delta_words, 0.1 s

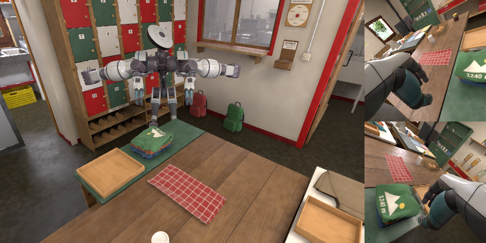R -282 604 1299, 0 99 -13, 5 -13 -99, 34, tips 21 31 153, 30 85 155, 6 86 154. L 51 607 1318, 1 99 -13, -5 13 99, 35, tips 21 -31 153, 30 -86 154, 6 -86 155. Base. Camera 902, 1 51 86, 100 -2 0

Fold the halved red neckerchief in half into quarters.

R right 0 open 1t500500500i500501500m500500501 L right 0t500501500i500500500m500500500 B509465522
